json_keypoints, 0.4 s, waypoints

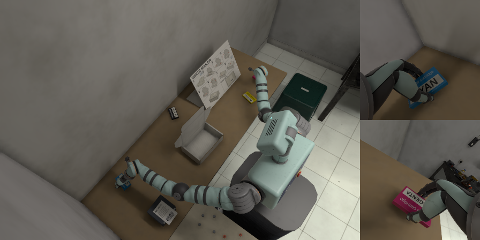R 467 -650 62, 20 -4 -98, -18 -98 0, 47, tips 13 7 105, 17 66 105, 3 67 105. L 658 513 58, 26 -2 -97, -10 -100 0, 47, tips 13 -6 105, 18 -65 105, 3 -65 105. Base. Camera 14 586 1542, 38 -35 -86, -74 -66 -6
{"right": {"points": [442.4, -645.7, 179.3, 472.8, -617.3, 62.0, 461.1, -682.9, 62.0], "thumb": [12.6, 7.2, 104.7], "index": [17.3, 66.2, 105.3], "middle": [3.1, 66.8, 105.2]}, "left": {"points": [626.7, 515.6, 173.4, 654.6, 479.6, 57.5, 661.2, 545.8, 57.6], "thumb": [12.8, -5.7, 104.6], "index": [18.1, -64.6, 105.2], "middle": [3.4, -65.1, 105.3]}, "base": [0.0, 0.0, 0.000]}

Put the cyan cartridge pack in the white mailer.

{"right": {"points": [441.3, -586.5, 223.3, 465.0, -559.6, 105.9, 467.4, -611.6, 106.0], "thumb": [13.5, 21.8, 103.7], "index": [17.0, 56.7, 104.2], "middle": [3.3, 61.6, 104.2]}, "left": {"points": [602.5, 485.0, 208.1, 624.9, 451.4, 92.1, 640.2, 501.2, 92.3], "thumb": [13.1, -20.2, 103.7], "index": [17.8, -55.9, 103.7], "middle": [3.5, -59.4, 104.3]}}
